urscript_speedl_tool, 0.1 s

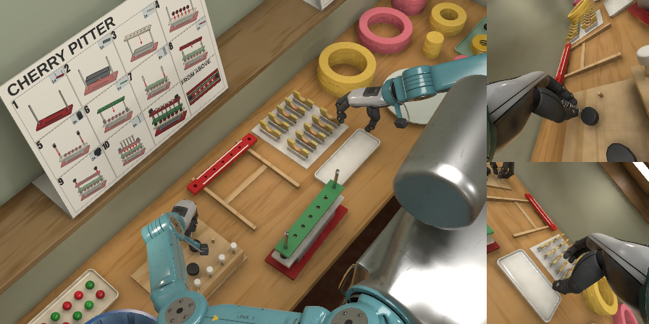R 280 1240 1001, -6 100 3, -89 -7 46, 53, tips 15 13 125, 24 80 126, 6 81 126. L -133 1346 754, 1 100 7, -16 7 -98, 6, tips 15 -35 125, 24 -55 126, 6 -57 126. Base. Camera 1383, 0 82 58, 100 0 0

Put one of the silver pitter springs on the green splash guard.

speedl(in_tool([0.000, 0.000, 0.000, 0.00, 0.00, 0.00]), a=5) # right
rq_move(115) # right
set_thumb([0.000, 0.000, 0.000]) # right
set_index([0.000, 0.000, 0.000]) # right
set_middle([0.000, 0.000, 0.000]) # right
speedl(in_tool([0.000, -0.005, -0.080, 0.00, 0.00, 0.00]), a=5) # left
rq_move(255) # left
set_thumb([0.000, 0.000, 0.000]) # left
set_index([0.000, 0.000, 0.000]) # left
set_middle([0.000, 0.000, 0.000]) # left
set_base([0.000, 0.000, 0.00])
